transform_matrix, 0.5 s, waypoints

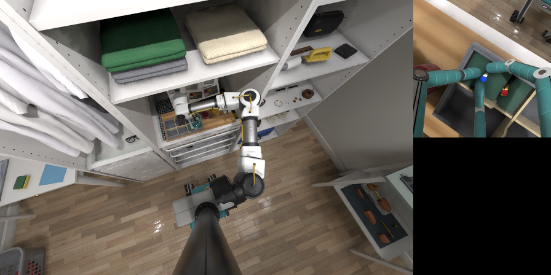R 527 -117 115, -7 -26 -96, 0 97 -26, 14, tips 0 -9 196, 15 4 198, -15 4 198. Base. Camera 41 -25 1028, 37 -12 -92, -33 -95 0
matrix: -0.998 -0.004 -0.069 0.527 0.013 0.966 -0.257 -0.117 0.067 -0.257 -0.964 0.115; gripper: 0.014; thumb: 0.000 -0.009 0.196; index: 0.015 0.004 0.198; middle: -0.015 0.004 0.198
base: 0.000 0.000 0.000

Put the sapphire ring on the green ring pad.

matrix: -0.998 -0.005 -0.069 0.527 0.013 0.966 -0.258 -0.117 0.068 -0.258 -0.964 0.109; gripper: 0.000; index: 0.004 0.002 0.194; middle: -0.003 0.002 0.194
